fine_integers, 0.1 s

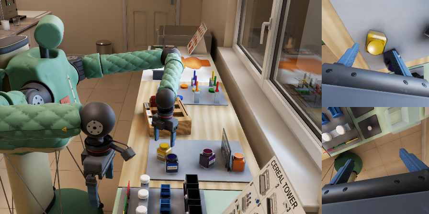R 564 -686 292, 0 0 -100, 0 -100 0, 110. L 646 -113 106, 0 0 -100, 90 -44 0, 76. Base. Camera 824 -1337 860, -14 89 -43, 99 17 2
56361,-68633,29166,-31402,18,21,11000,64572,-11274,10597,26587,16657,16,7552,0,0,0

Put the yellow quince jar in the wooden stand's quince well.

56373,-68633,29154,-31415,19,27,11000,64628,-11268,8350,26587,16659,15,7552,-1,-3,-2
